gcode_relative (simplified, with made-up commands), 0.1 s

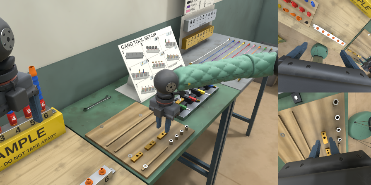R 562 -465 918, 0 0 -100, -95 30 0, 30. L 743 6 1208, 0 0 -100, 0 -100 0, 110. Camera 350 268 1559, 33 -78 -53, -92 -40 0

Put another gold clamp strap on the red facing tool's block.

T1 G91 G1 X0.5 Y0.3 Z-3.0
T2 G91 G1 X0.0 Y-0.1 Z0.0
